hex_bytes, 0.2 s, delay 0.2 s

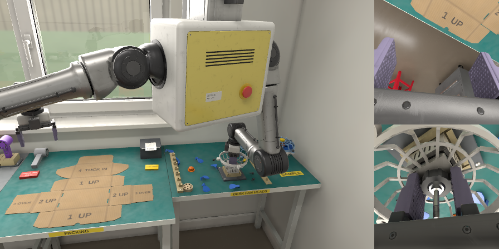R 255 696 1104, 0 100 0, -22 0 -98, 35. L -524 440 813, 0 100 0, 87 0 49, 94. Base. Camera 1540, 1 41 91, 100 -3 0

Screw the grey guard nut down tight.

800800800804808A45BB8800800800800800800000800800800
